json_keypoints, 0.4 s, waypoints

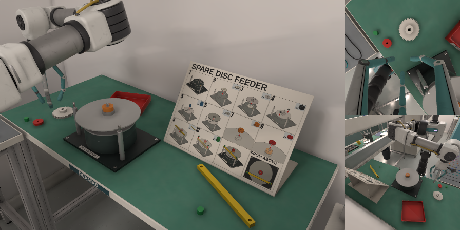R 403 168 118, 1 1 -100, 47 -88 0, 51, tips 0 -32 199, 28 16 199, -28 16 199. Base. Camera -65 -774 627, 67 53 -51, 62 -78 0
{"arm": {"points": [402.2, 167.5, 238.0, 386.0, 199.7, 118.2, 419.7, 137.1, 117.9], "thumb": [0.0, -31.7, 199.4], "index": [27.9, 16.3, 199.2], "middle": [-27.6, 15.9, 199.3]}, "base": [0.0, 0.0, 0.000]}

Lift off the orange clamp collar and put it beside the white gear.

{"arm": {"points": [450.0, 31.0, 309.2, 450.5, 66.3, 189.1, 449.4, -4.9, 189.3], "thumb": [0.0, -31.2, 199.0], "index": [28.2, 16.1, 199.2], "middle": [-27.9, 16.6, 199.2]}, "base": [-0.1, 0.0, 0.000]}
